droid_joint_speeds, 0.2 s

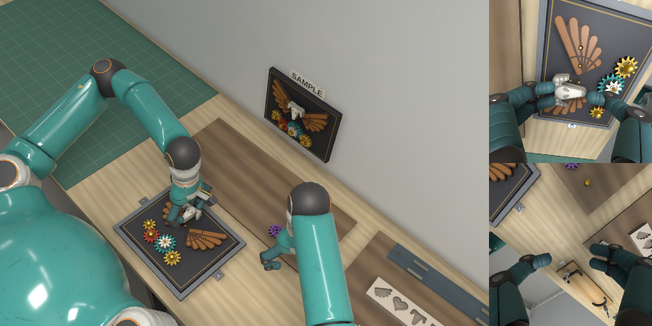R joints 149 98 -92 117 116 -100 88, 420 -304 167, 0 -1 -100, 80 -60 0, 52, tips 0 -35 131, 12 34 133, -12 34 133. L joints 130 44 -74 115 -76 90 -70, 383 -9 66, -1 0 -100, -99 -16 1, 40, tips 0 29 130, 12 -28 131, -12 -29 131. Torso joints 317. Base. Camera 11 -517 1074, 46 41 -79, 71 -71 4

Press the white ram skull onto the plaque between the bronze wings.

[0.00, 0.00, 0.00, 0.00, 0.00, 0.00, 0.00, 0.59, 0.000, 0.000, 0.000, 0.000, 0.000, 0.000, 0.000, 0.000, 0.000, -0.12, -0.07, -0.01, 0.09, -0.14, -0.06, -0.54, 0.79, 0.000, 0.000, 0.000, 0.000, 0.000, 0.000, 0.000, 0.000, 0.000, 0.001, 0.000, 0.000, 0.00]
